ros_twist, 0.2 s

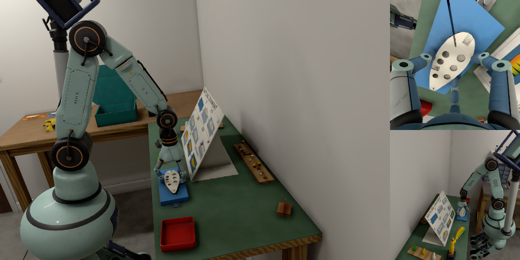R 298 -4 35, 0 0 -100, 100 -2 0, 68, tips 0 -49 147, 35 21 146, -33 18 146. Base. Camera 238 -938 625, 15 91 -40, 97 -21 -10

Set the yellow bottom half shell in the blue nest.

twist: {linear: {x: 0.003, y: 0.001, z: -0.001}, angular: {x: 0.00, y: 0.00, z: 0.00}}
gripper: {position: 0.083}
thumb: {thumb_x: 0.000, thumb_y: -0.033, thumb_z: 0.001}
index: {index_x: 0.041, index_y: 0.021, index_z: 0.001}
middle: {middle_x: -0.051, middle_y: 0.032, middle_z: 0.002}
cmd_vel: {linear: {x: 0.000, y: 0.000}, angular: {z: 0.00}}
